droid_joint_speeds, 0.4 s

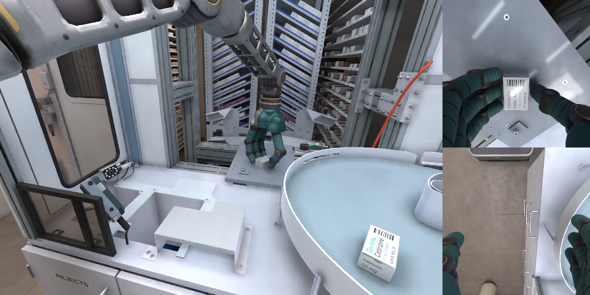R joints -21 41 16 88 -30 67 -40, 640 127 300, 0 0 -100, 0 100 0, 202, tips 0 -119 232, 37 116 235, 0 116 235, -37 116 235. L joints 66 47 -1 54 -8 60 72, 364 994 55, 0 0 -100, 71 -70 -1, 54, tips 0 42 232, 37 -40 235, 0 -40 235, -37 -40 235. Torso joints 68. Camera 382 153 449, -23 89 -38, 97 25 0

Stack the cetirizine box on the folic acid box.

[0.00, 0.00, 0.00, 0.00, 0.00, 0.00, 0.00, 0.00, 0.000, 0.000, 0.000, 0.000, 0.000, 0.000, 0.000, 0.000, 0.000, 0.000, 0.000, 0.000, 0.00, 0.00, 0.00, 0.00, 0.00, 0.01, 0.00, 0.68, 0.000, 0.000, 0.000, 0.000, -0.002, 0.000, 0.000, -0.002, 0.000, 0.000, -0.002, 0.000, 0.000]
